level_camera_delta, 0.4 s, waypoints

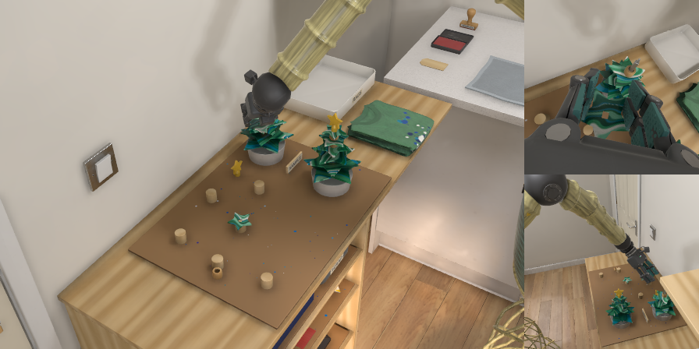R -41 934 1329, -16 73 67, 97 0 24, 47. Camera 1151, -2 65 76, 100 3 0

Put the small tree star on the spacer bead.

R497473524500459500495
